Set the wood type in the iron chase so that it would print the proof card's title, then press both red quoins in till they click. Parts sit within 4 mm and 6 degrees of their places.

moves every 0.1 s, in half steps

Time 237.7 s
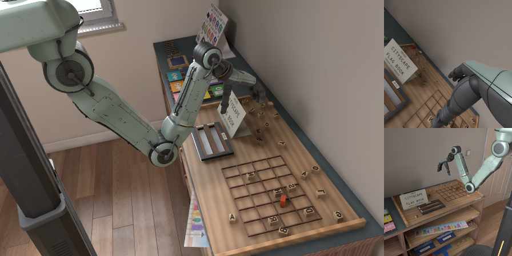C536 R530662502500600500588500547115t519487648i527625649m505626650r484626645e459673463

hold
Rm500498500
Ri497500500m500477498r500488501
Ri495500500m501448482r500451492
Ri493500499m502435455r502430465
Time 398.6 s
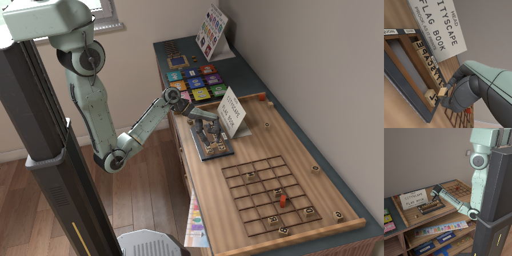C536 R501721528514586451596499528011t520535648i521577650m509554576r486551567e406697487

R470514548502518502500
R482510525
hold
R500500500
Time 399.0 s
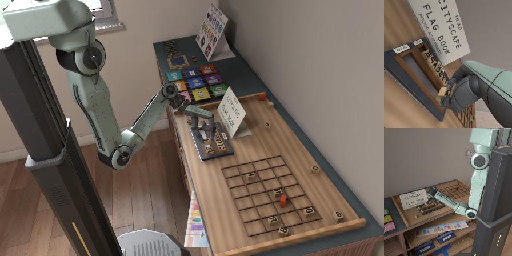C536 R497723534510587451598500520011t520535648i521577650m509554576r486551567e409697490

hold
R500502500500502500500
R500510500t502511498
R500520498
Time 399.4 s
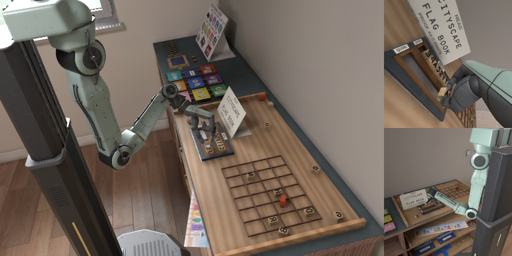C536 R497724534510587451598500519011t520535648i521577650m509554576r486551567e409697490

R500522498500498500500
R500520498
R501514496
R501510496
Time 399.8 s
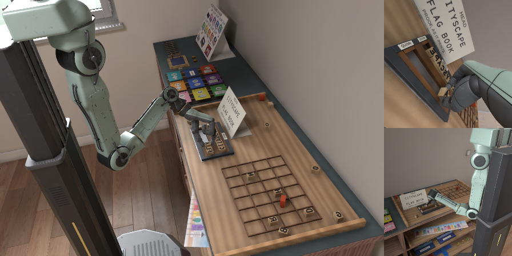C536 R497728534510587451598500520012t520535649i521577650m509554576r486551567e408697489

R501506496
R501502496
hold
hold
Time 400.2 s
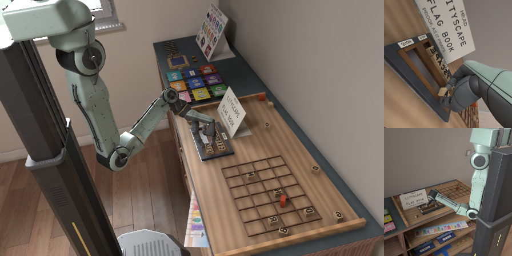C536 R497729533510587451598500520012t520535649i521577650m509554576r486551567e408697488

hold
R502504498t501506499i500495499
Rt501500500i500499500
R500504498t500499500i500501500
hold
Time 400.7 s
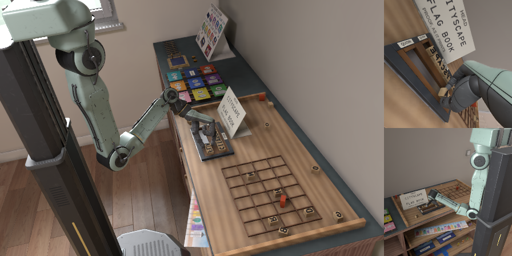C536 R497729533510587451598500520013t520533649i521577650m509554576r486551567e408697488

Rt500499500i500501500
Rt501499500i500502500
Rt501495500i499506500m500500501r500500501
R500500498t501490500i499512500m500499506r500498506
